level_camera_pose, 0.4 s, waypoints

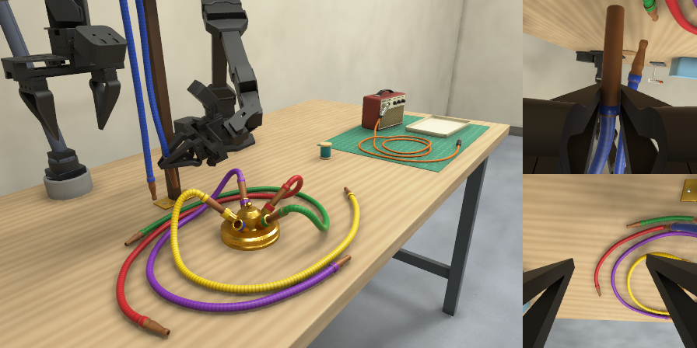R -270 143 539, -5 100 1, 61 2 80, 66. L -196 255 681, -84 30 -45, 49 7 -87, 10. Camera 378, -1 39 92, 100 4 0
R432536385495600501561502580066 L451564420416530455549507413010

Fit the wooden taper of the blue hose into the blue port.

L459561418432552447564506424006
